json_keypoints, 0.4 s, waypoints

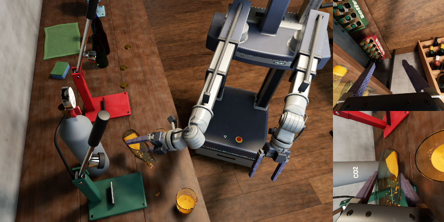R 787 -432 123, 12 -85 -51, -9 51 -86, 60. L 730 50 40, 49 -9 -87, -20 96 -21, 80. Camera 1151 -199 932, -55 -17 -82, -28 96 -1
{"right": {"points": [772.6, -330.3, 185.1, 790.8, -452.4, 157.7, 784.0, -411.8, 89.0]}, "left": {"points": [671.4, 60.6, 143.8, 720.2, 97.4, 29.1, 740.3, 1.8, 50.6]}}

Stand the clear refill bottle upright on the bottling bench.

{"right": {"points": [649.7, -440.0, 194.2, 649.5, -562.6, 170.9, 672.8, -532.4, 113.5]}, "left": {"points": [671.3, 60.4, 144.0, 720.2, 97.3, 29.3, 740.3, 1.7, 50.8]}}
